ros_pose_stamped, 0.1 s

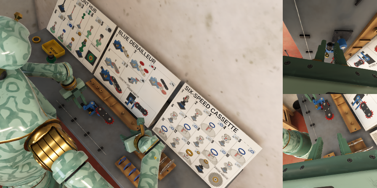R 367 -236 170, 15 69 -71, 98 -21 1, 38. L 362 65 56, 18 -42 -89, 97 -5 22, 21. Base. Camera -140 -610 1314, 49 34 -80, 71 -69 14
right_pose: {position: {x: 0.3672, y: -0.2363, z: 0.1704}, orientation: {x: -0.719, y: -0.580, z: -0.299, w: 0.238}}
right_gripper: {position: 0.0384}
left_pose: {position: {x: 0.3616, y: 0.0646, z: 0.0560}, orientation: {x: 0.721, y: 0.652, z: -0.074, w: 0.221}}
left_gripper: {position: 0.0209}
base: {forward: 0.0000, left: 0.0000, turn_left: 0.000}

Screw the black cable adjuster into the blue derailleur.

right_pose: {position: {x: 0.3673, y: -0.2363, z: 0.1704}, orientation: {x: -0.719, y: -0.580, z: -0.300, w: 0.238}}
left_pose: {position: {x: 0.3619, y: 0.0627, z: 0.0587}, orientation: {x: 0.719, y: 0.687, z: -0.035, w: 0.100}}
